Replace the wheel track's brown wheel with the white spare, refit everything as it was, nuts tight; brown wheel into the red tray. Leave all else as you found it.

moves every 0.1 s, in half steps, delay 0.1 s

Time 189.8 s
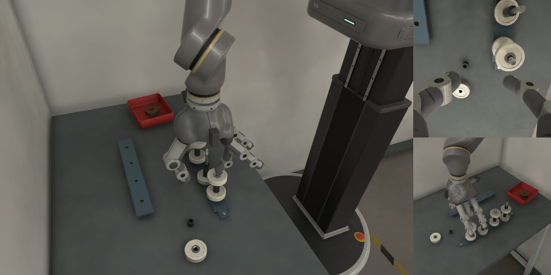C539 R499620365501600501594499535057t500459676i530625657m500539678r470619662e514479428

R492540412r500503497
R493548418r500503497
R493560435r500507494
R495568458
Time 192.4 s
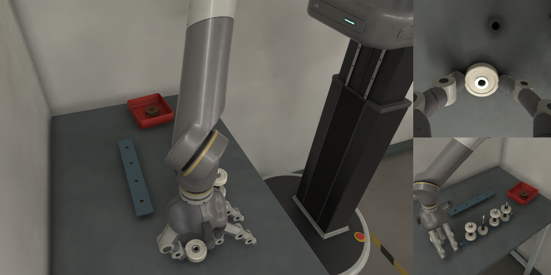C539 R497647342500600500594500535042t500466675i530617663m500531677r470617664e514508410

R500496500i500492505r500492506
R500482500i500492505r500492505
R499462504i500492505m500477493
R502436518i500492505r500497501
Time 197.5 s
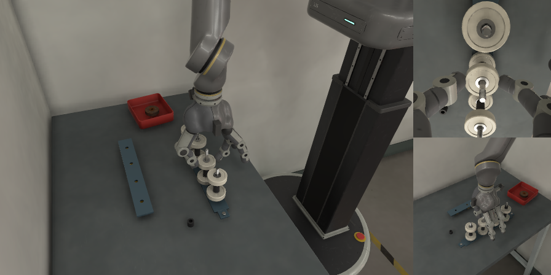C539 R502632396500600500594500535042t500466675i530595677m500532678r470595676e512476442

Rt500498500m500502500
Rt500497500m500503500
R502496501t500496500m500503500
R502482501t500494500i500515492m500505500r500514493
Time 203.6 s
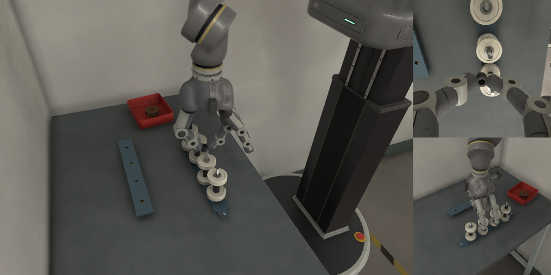C539 R501614393500600500596501529011t500481675i530597676m500515677r470598675e518464448

R503528514501492498500
R500520500i500499500r500497501
Ri500498500
hold
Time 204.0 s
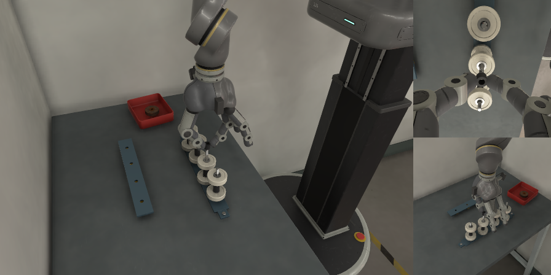C539 R502618396500600500594500535011t500481675i530596676m500515677r470595676e516466448

hold
R499500502
R499504502
R502506501
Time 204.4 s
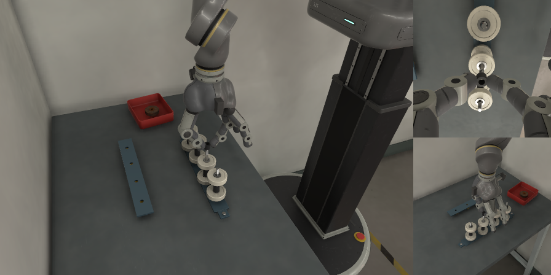C539 R502618396500600500594500535011t500481675i530594676m500515677r470594676e516466448

R500508500
R500510500
R500510500
R500510500
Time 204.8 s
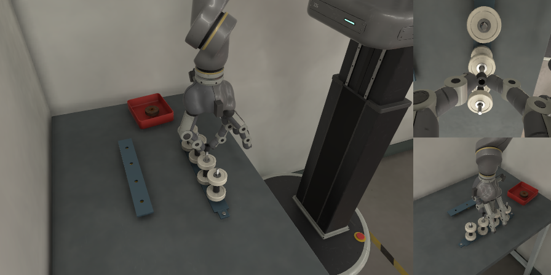C539 R502620396500600500594500535011t500481675i530594676m500515677r470594676e516468447

R500510500
R500510500
R500508500
R500508500
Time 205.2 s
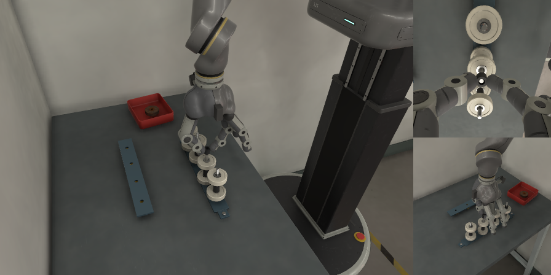C539 R502623396500600500594500535011t500481675i530594676m500515677r470594676e515469446

R500510500
R500510500
hold
hold
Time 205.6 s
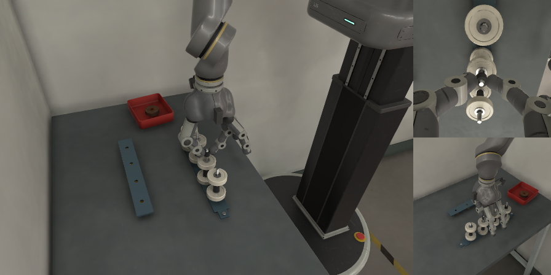C539 R502625396500600500594500535011t500481675i530594676m500515677r470594676e514471445

hold
R500508500
R500516500
R500518500
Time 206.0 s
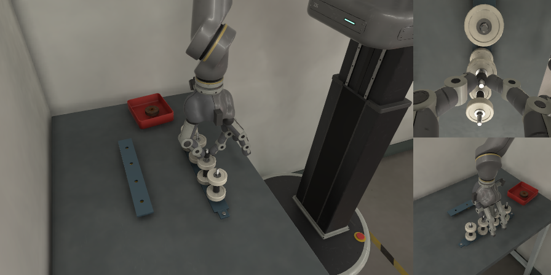C539 R502626396500600500594500535011t500481675i530594676m500515677r470594676e514472445

R500514500
hold
hold
hold
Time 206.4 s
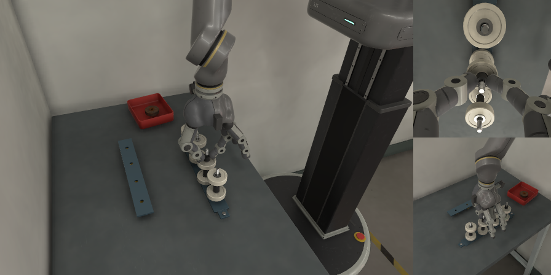C539 R502628396500600500594500535011t500481675i530594676m500515677r470594676e513473444

Rt500506498m500491496
Rt500502499m500497499
R500498500t500499500m500501500
Rt500498500m500502500
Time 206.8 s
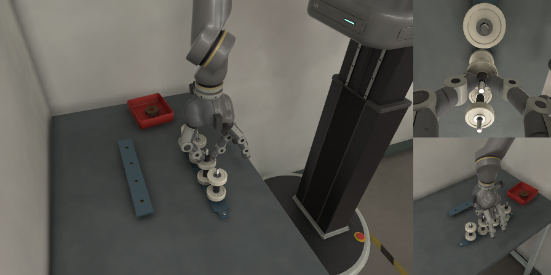C539 R502628396500600500594500535013t500481675i530594676m500517678r470594676e513473444

R500498500t500496500m500503500
R500494500t500495500m500504500
R499482502t500487500i500514493m500513500r500515492
R499466502500502500500t500484500i500517491m500517500r500520489
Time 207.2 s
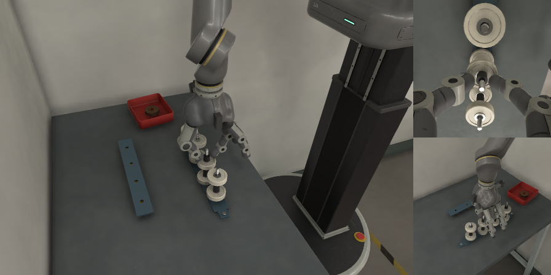C539 R502626396500600500594500535023t500475675i530596675m500522678r470596675e514471445

R492446502500516500500i500521488r500522486
R481434499500534500500t500492500i500515490r500517488
R466448501500562500500i500512491r500512491
R453472502500586500500t500498501i500509493r500508494
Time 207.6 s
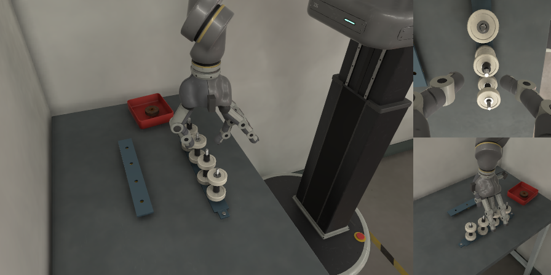C539 R498614396500600500600500508050t500463675i530618662m500536678r470621660e518463449

R446498502500596500500
R444516501500598500500i500504497r500501499e488520489
R446524502500598500500e484528484
R447526503500598500500
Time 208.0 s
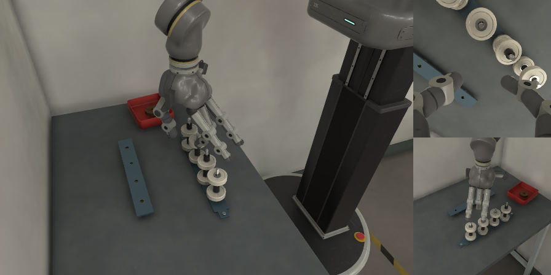C539 R486616397500600500578500437052t500461676i530625657m500536678r470623658e516467446

R447526503500598500500r500502498
R448528501500598500500
R446528502499598502500
R446526502499598502500
